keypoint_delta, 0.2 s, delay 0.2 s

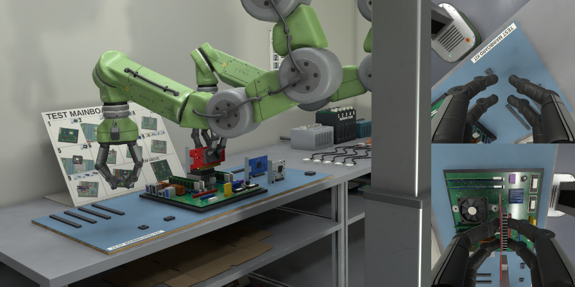R -26 253 1433, 0 100 1, 71 1 -70, 4, tips 19 -9 147, 18 11 146, -18 10 147, -18 -10 146. L -230 269 1158, 0 100 0, -100 0 -10, 15, tips 18 16 147, 18 -16 147, -18 -15 147, -18 15 146. Base. Camera 1258, -1 16 99, 100 4 0

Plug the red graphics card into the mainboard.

R484543452503500496496500502t500521488i500471484m500470482r500527485 L500501500504499500495499500i500500500m500501499r500500500 B500500500
